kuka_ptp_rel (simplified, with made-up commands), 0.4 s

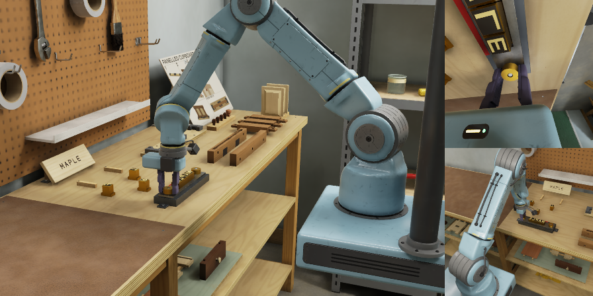R joints 10 45 19 109 -35 35 -74, 547 33 39, 0 1 -100, -100 -3 0, 26. Torso joints 538. Base. Camera -49 1279 551, 33 -90 -28, -94 -35 1

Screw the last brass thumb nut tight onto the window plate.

PTP_REL {A1 -9.36, A2 -0.90, A3 -11.53, A4 -1.03, A5 16.33, A6 -2.05, A7 37.66}
GRIP(14.5)
